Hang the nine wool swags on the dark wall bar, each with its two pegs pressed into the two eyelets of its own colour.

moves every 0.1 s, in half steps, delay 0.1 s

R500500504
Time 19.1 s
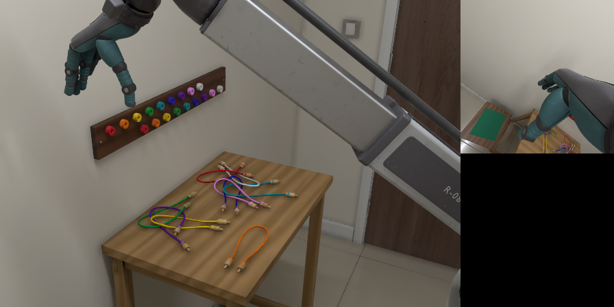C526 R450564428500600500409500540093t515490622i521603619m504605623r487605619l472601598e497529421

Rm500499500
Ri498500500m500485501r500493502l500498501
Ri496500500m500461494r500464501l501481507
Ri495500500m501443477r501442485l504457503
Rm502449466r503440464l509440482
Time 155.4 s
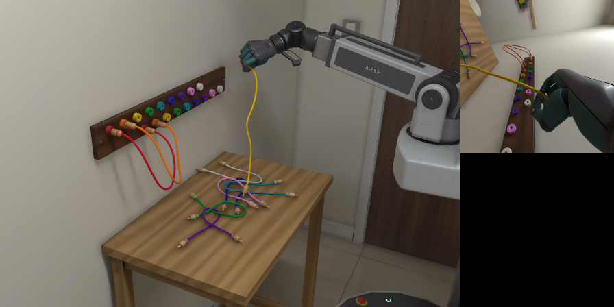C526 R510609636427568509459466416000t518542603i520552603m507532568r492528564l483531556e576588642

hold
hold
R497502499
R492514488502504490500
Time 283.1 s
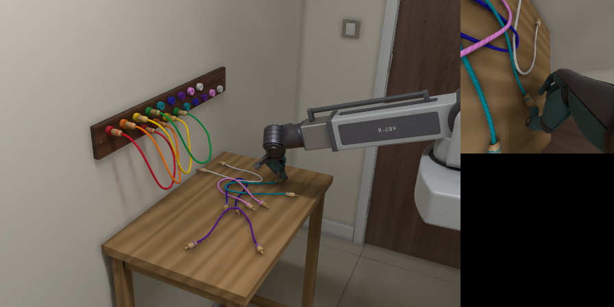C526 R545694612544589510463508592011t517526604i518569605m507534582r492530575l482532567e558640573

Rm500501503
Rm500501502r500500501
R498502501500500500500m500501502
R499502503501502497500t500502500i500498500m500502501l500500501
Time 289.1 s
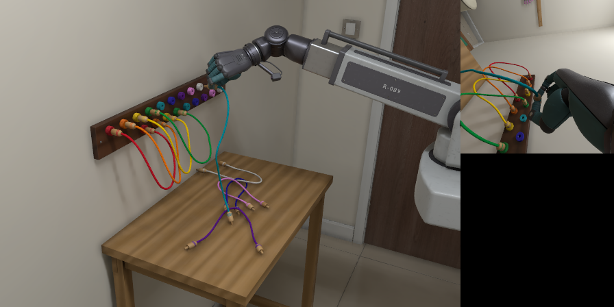C526 R486606572429568518454474415000t518536604i520560604m507533570r492528564l483531556e556581576

R478568608t503512493i501489494m500500499l501500500
R478558604500500500500i501488493
R478546593t503514491i502487492
R475536581t502513492i503488493
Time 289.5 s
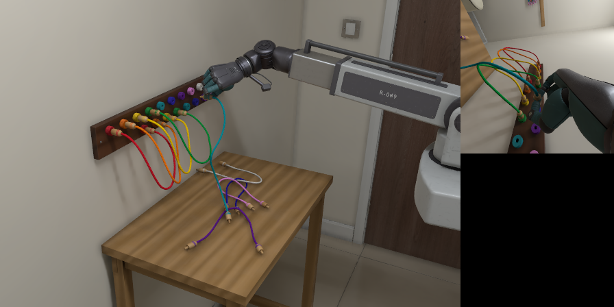C526 R482619593428568515457473414000t519535604i519560604m507533570r492528564l483531556e550593597

R476526568t501511494i502490495
R479518555t500507496i500494497
R483510540i498493496
R485508531i500493496l500500501
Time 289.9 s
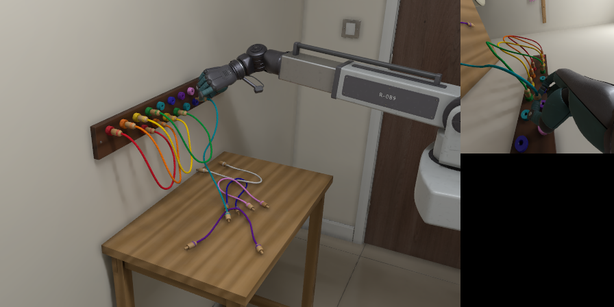C526 R477624607428568515457474414000t519535603i519561605m507533570r492528564l483531556e544597610

R492504517
hold
hold
hold
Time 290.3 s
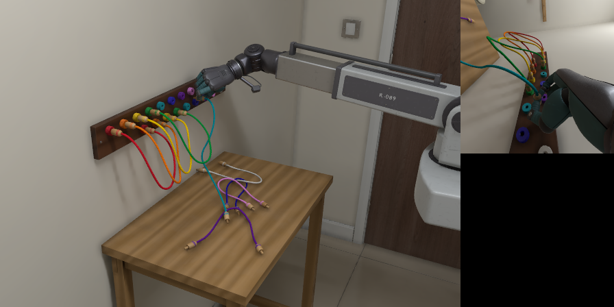C526 R476625610428568515457474414000t519535604i519561604m507533570r492528564l483531556e542598614

hold
hold
R498500501
hold
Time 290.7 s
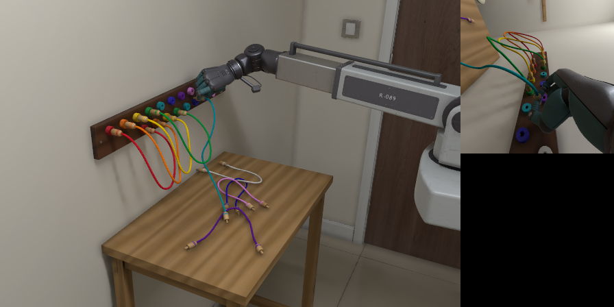C526 R476625610428568516457474414000t519535603i519561604m507533570r492528564l483531556e542598613

hold
R498500501
hold
hold
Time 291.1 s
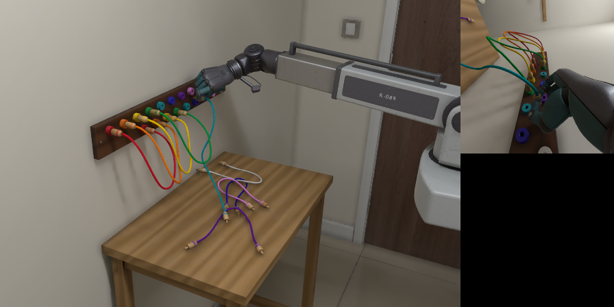C526 R475625609428568516457474414000t519535603i519561604m507533570r492528564l483531556e542598613

hold
hold
hold
R496518500502506505500
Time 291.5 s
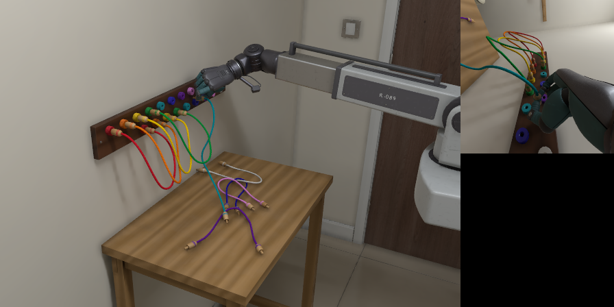C526 R475625609428568516456474414000t519535603i519561604m507533570r492528564l483531556e542598613

R491536500507512510500
R488544499508514514500
R487538499508512514500
R486524502504508509500
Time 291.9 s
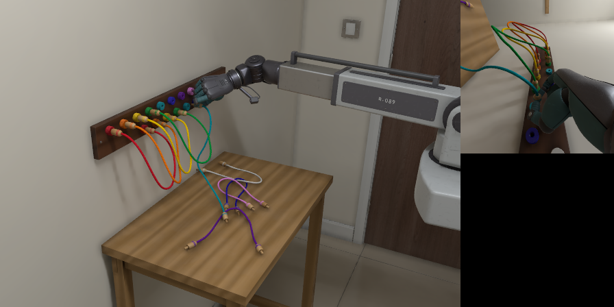C526 R473632610425562524452474416000t519535603i519561604m507533570r492528564l483531556e543605610

R485510505502504504500
R485502507
R490500507
R492498506
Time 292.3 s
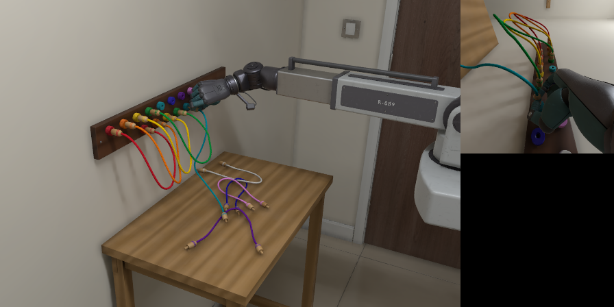C526 R470634610424559527450474417000t519535603i519561604m507533570r492528564l483531556e542609608

R492500506t500508496i502491496
Rt500510495i502490495
Rt499512494i502488494
Rt500513493i502487493
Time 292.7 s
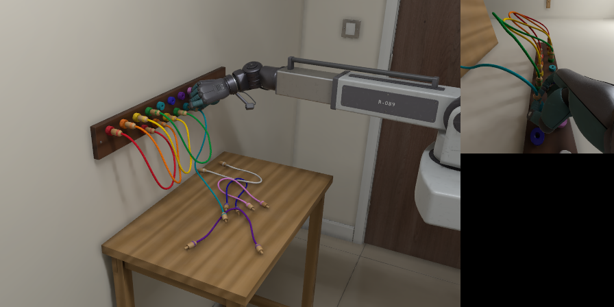C526 R470633610424559527451474417000t520535603i519560604m507533570r492528564l483531556e541609608

Rt500515491i502486491
Rt501516491i503485491
R495500504
Rt501516491
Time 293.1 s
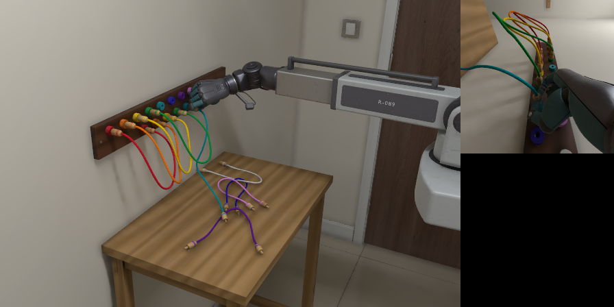C526 R470634611424559527450474417000t519535603i519560604m507533570r492528564l483531556e541609609

hold
hold
hold
hold
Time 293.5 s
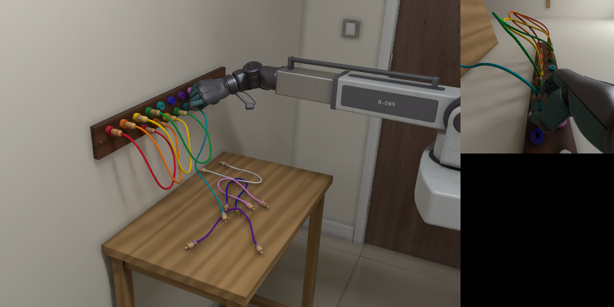C526 R470633611424559527451474417000t519535604i519560603m507533570r492528564l483531556e541609608

hold
R491502509t501519487i504483489m500500501l501500501
R486502513t503527480i506476481
R482502514t503528478i506476479
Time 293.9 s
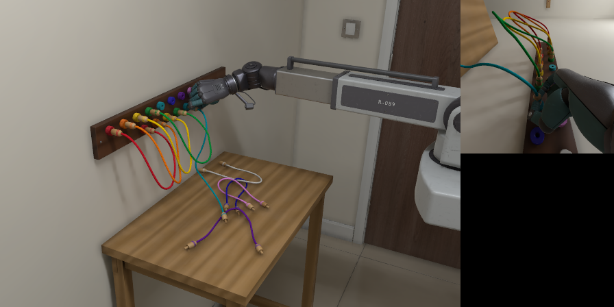C526 R469633611424559527451474417000t519535603i519560603m507533570r492528564l483531556e540609609

R482502514t503529477i507475479
R481504515i506475480
R482504514
hold
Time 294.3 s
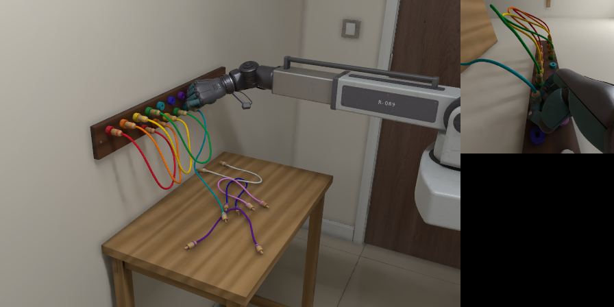C526 R467634612424559527451474417000t519536604i519559602m507532570r492528564l483531556e539609610

hold
R493502510
Rt502528476i506476482m500500499
hold
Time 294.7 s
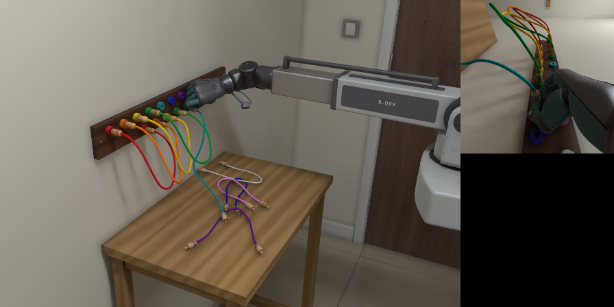C526 R467633612424559527451474417000t520536604i519559602m507533570r492528564l483531556e538609610

hold
hold
hold
hold
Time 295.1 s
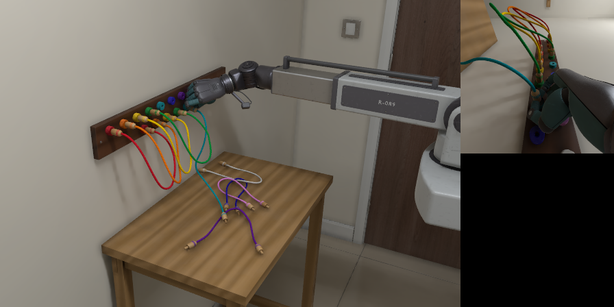C526 R467633612424559527451474417000t520536604i519559602m507533570r492528564l483531556e538609610

hold
Rt502528474
hold
hold
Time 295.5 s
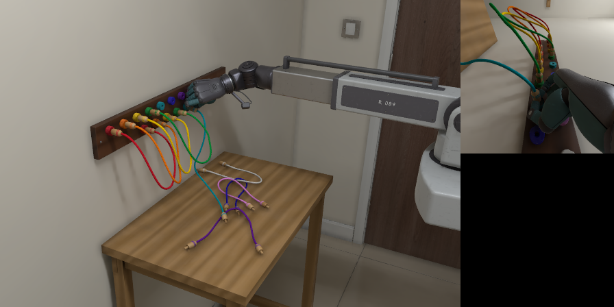C526 R467633612424559527451474417000t520536604i519559602m507533570r492528564l483531556e538609610

hold
hold
hold
hold
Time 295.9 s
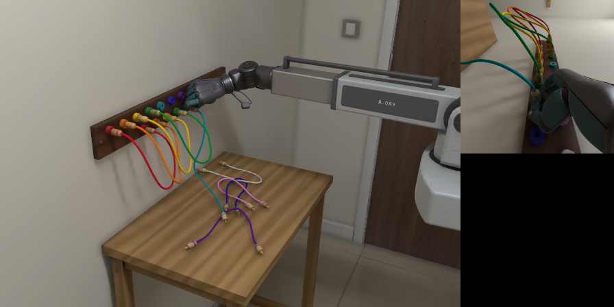C526 R467633612424559527451474417000t520536604i519559602m507533570r492528564l483531556e538609610

Ri506476483
Rt502522484i505480484
Rt503523482
Ri505481483
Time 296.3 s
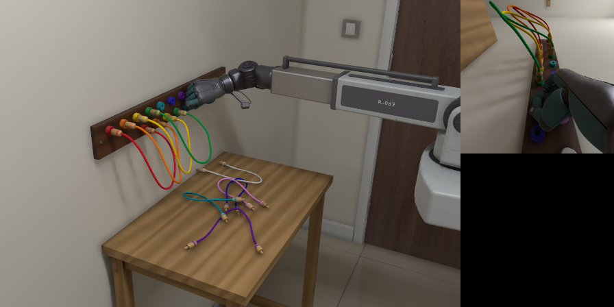C526 R466633613424559527450474417000t520543601i520552600m507532570r492528564l483531556e538609611

Rt503524479i505480481
Rt503524479
hold
Rt503522481i505481483m500499499r500500498l500500499
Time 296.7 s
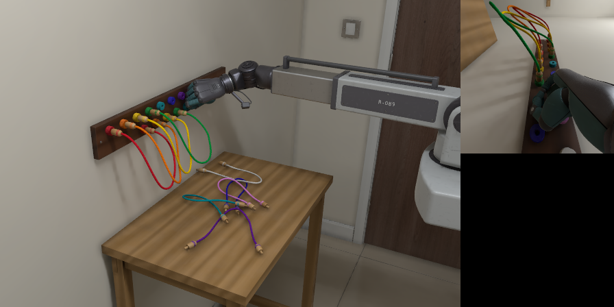C526 R467633613424559527450474417000t520544602i520552600m507532570r492528564l483531556e538609611

Rt502518485i504485486m500499498r500500496l500500497
Rt501514489i503488490m500499498
Rt500509493i502493493m500499497r500499497l501500498
Rt499504497i501497497r500499497
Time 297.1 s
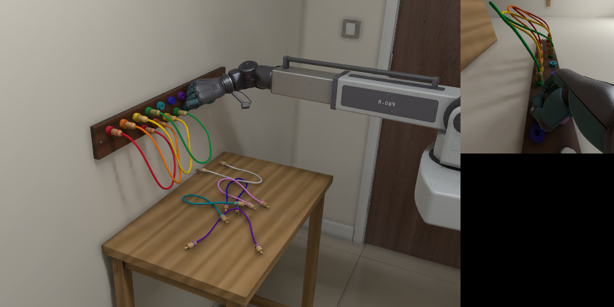C526 R466633613424559527450474417000t520544601i520552600m507531568r492528561l483531554e538609611

Rt498498500i500501500m500499498l501500499
Rt498495503i500504502m500500501r499501500l500500501
Rt498494503m500502504r499502503l500501505
Rt500506496i502493494m500502508r499502506l501501508
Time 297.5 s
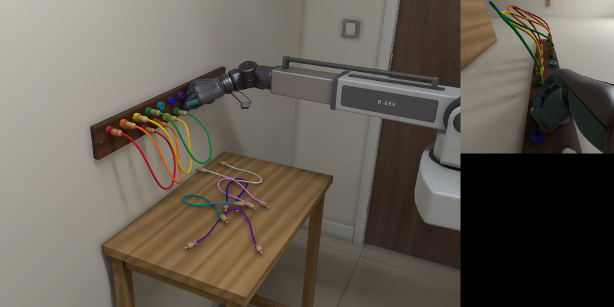C526 R466634613424559527450474417000t519542600i520555601m507531567r492528560l483530553e538609611

Rt502517486i505483484
Rt503523481i506480480m500501503r500501500l501500503
Rt503522482i505482484m500500499r500500497l501500500
Ri505482484m500500497l500500499
Rt503522482i505481484
Rt503522482i505481484
Rt501515491i503488492m500500503r499500502l500500502
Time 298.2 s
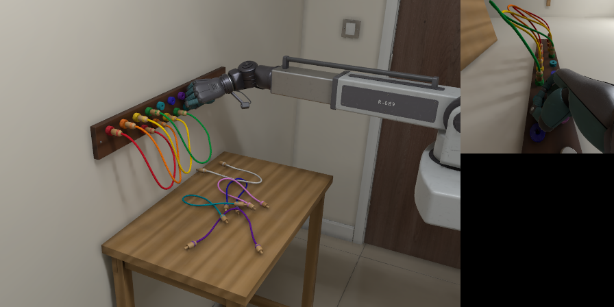C526 R466633613424559527450474417000t520544600i520552599m507532571r492529565l483531557e538609611

R494502505t498497501i499505502m499502511r499500503l500500508
R494500505t497485504i497518506m499503514r499501510l500501509
R497500503t496482503i497519505r500501506l500501506
R516496491t496480505i497518505m500502507l500501504
R535492471t498486503i497516506r500501503l500501503
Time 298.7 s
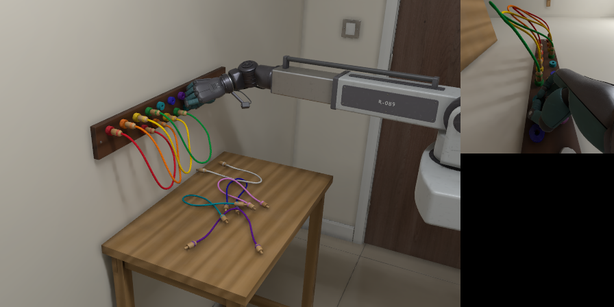C526 R467633613424559527450474417000t518533602i519560601m506535584r491530573l482532565e538609611

R557498446500500496500t501496501i499508503
R568508428499502494500t501502499i500501500r500501503l500501502
R566522413498504490500i501497499r500501502l500500502
R561534407495504485500l500500503
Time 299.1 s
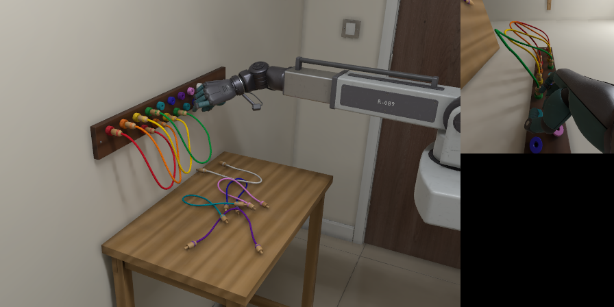C526 R479634601426561528449475418017t517523604i517574606m507536587r492531577l482533568e552608596

R553546404493506479500i500497500
R547552404491508475500t500501500
R542554407490508472500
R538558409485510467500i500499500
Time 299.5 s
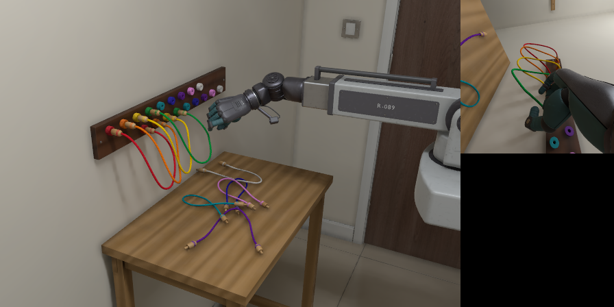C526 R489643583435571528442479421014t517525604i517571605m507536587r492532578l482532570e558610582

R533560413484512463500
R530560416482514460500
R526560421479514457500
R520560423476514456500
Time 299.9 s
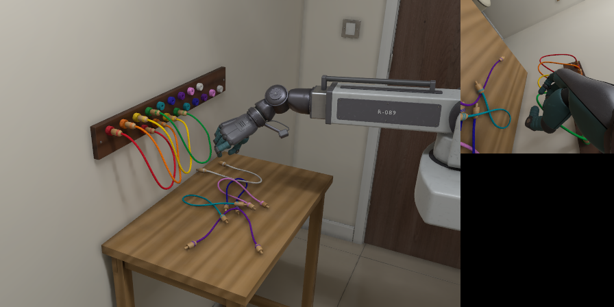C526 R498657561461589523430488430013t517526604i517570605m507536587r492532578l482532570e558614563

R518560426473516455500
R515560430472516453500
R512560433471516454500
R509562437470516457500
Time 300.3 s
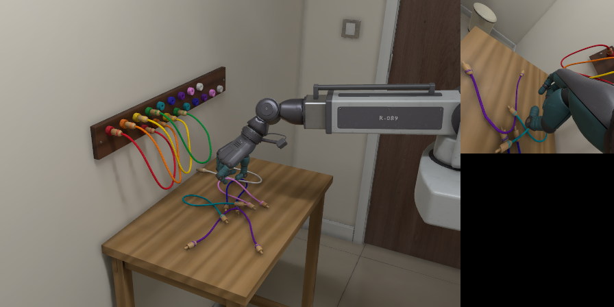C526 R503669547490599511421499438013t517525604i517570605m507536587r492532578l482532570e552617557

R506564440468518457500
R503566442467516460500
R496568447469514466500
R488566459472514471500
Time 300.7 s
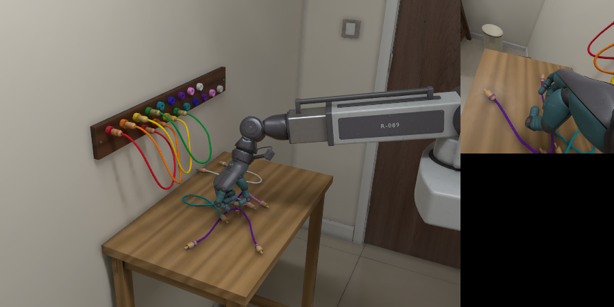C526 R506683533521597488416511447013t517525604i517570605m507536587r492532578l482532570e541628553

R479558477478510479500
R473546493485506487500
R481526502
R493508503497502499500
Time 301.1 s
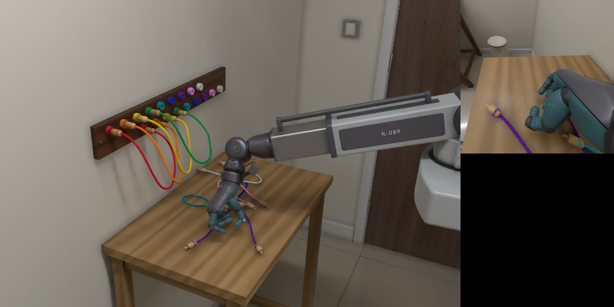C526 R502696526536589470415518451013t517525604i517570605m507536587r492532578l482532570e530642554

hold
R501498502500500500500
R502498504t500501500i500499500
R512498517503500501500i500499499
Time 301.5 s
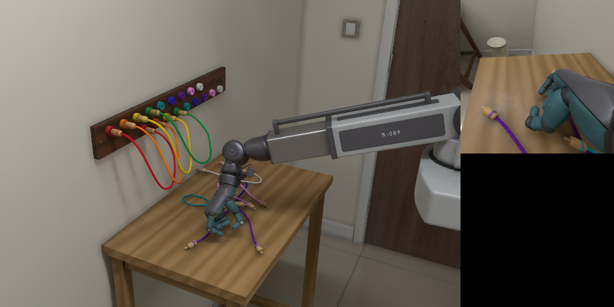C526 R501696526535589470415518451013t517525604i517570605m507536587r492532578l482532570e530642554

R525496532503500503500t501506498i501494497m500500497r500499498l501500498
R537494549506500504500t500502500i500498500m500501500r500499500l501500501
R541494563509502505500t501504499i501496499m500500499r500499499l501500500
R531494578511502506500t500498501i500502501m500500501r500500501l500500501
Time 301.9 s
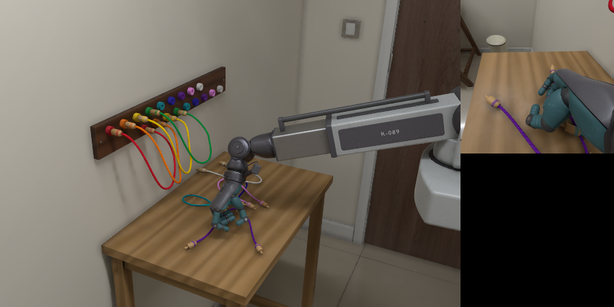C526 R506695532534590472414517452007t518529603i518567604m507536585r492531577l482532569e535641558

R512498585511502506500t500501499i500498499r500500499
R476502570t500498501i500502501r499500500
R446506550i500501501
R437508535
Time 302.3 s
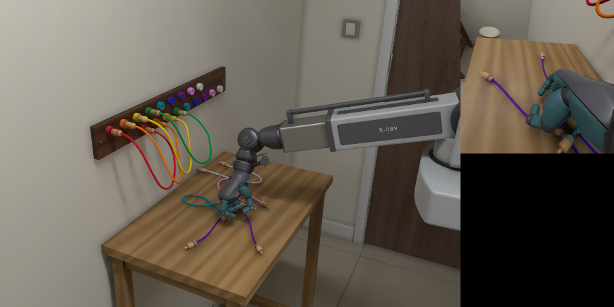C526 R508695548530593477413517454007t518529603i518566604m507536586r491531578l482532570e540639568

R445510529
R468516517
R488524508
R500530500
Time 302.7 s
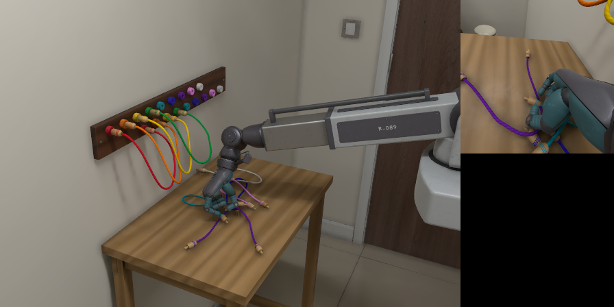C526 R497697553530593478413518454009t518528604i518568605m507536586r491531578l481532570e528641574

R501528502t500502500i500499500
R501518502t500505500i500496499
R501512502
Ri500498501
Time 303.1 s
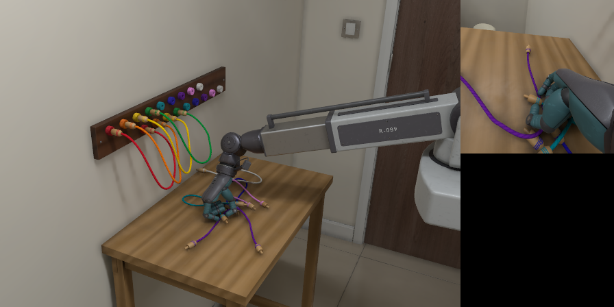C526 R497702553530593478413517454006t518530604i519565603m507536586r491531578l481532570e528646574

R503510501t500498500i500497502
Rt500496500
Rt500499499i499502502
Rt500506498i500499501m500500499r501500498l501500499
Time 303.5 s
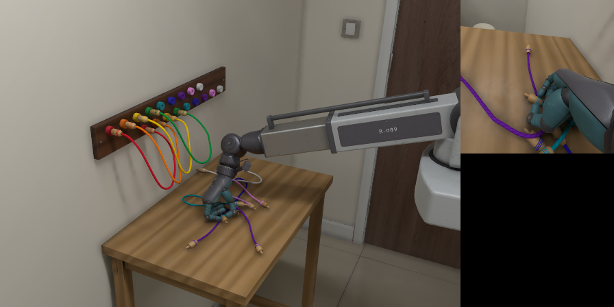C526 R497702553530593478413517454003t518530604i519560602m507536586r491531578l481532570e528646573

Rt501512496i501495499m500499496r501499496l502500497
Rt501515494i502490496m500498496l502499496
Rt501515493i502489495m500498496r500499496l502499496
R501506502i501489495m500498496r500499496l501499496
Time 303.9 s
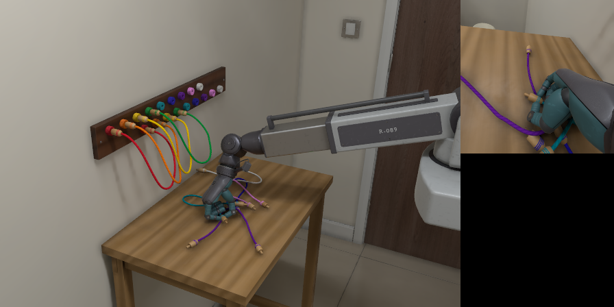C526 R497703553530593478413517454000t518534603i520558602m507535583r492530575l483532567e528646573

Rt501515492m500499496r500499496l501499496
Rt502516490i498489494m500499496r500499496l501500496
R515496493t504524483i498482488m500499496r500499496l501500497
R537488484t506529477i501477481m500499496r500499496l501500497
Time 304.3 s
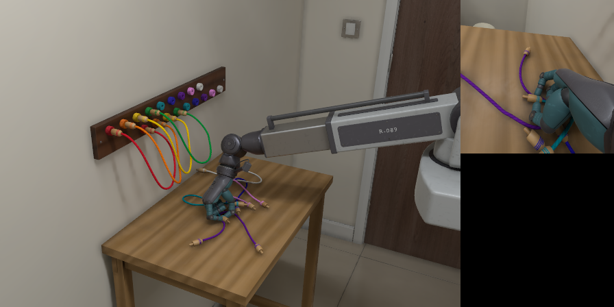C526 R497703553530593478413517454000t516535604i523558602m507533578r492529571l483530562e528646574

R558472472t505529475i506476479m500499496r500499496
R570456466t505528478i506477481m500499496r500499496l500500498
R558428472499506498500t504524482i504480485m500499496r500500496l500500498
R535398484499518498500t504522484i504481487m500500496r500500496
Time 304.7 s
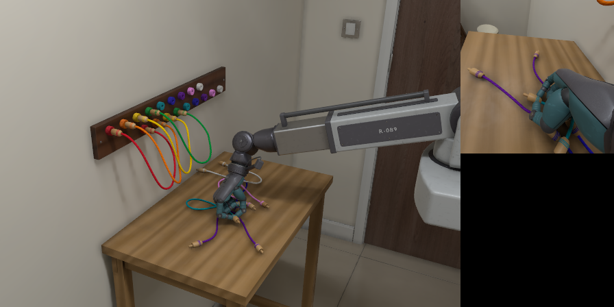C526 R508697548530593478413517454000t517536605i519558603m507532574r492528567l484530558e539641568

R516382493499530498500t505524481i505479484l500501499
R512380492498540496500t505527478i506477481
R508384494498546495500t505529474i506475477r499501498
R506388495498548495500m500501500
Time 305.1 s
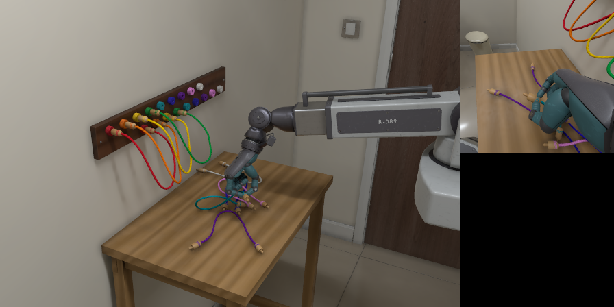C526 R513675545526593473406518472000t517536605i519558603m507532570r492528564l483531556e550622563

R504392494498550496500
R502394495497552497500
R498396495497554493500
R496400495497554488500
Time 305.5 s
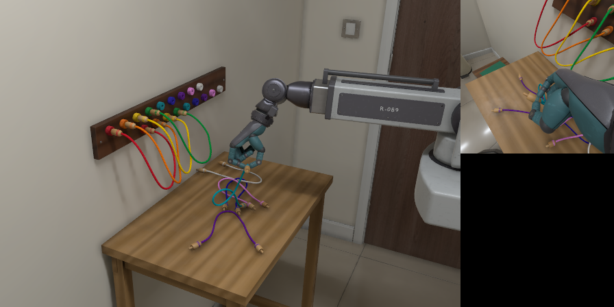C526 R514652543517592463402521507000t518536605i519558603m507533570r492529564l483531556e558603557

R494400496496554491500
R491402495496554495500
R488404497497556499500
R485404496498556505500
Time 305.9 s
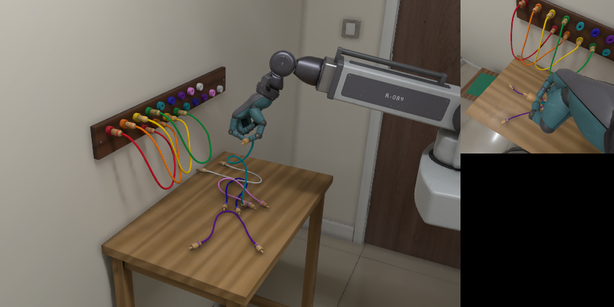C526 R513628541504590456416527547000t518536605i519558603m507533570r492529564l483531556e561582548

R480406496498556505500
R476408495496556502500
R469410499496556500500
R462410499496556500500
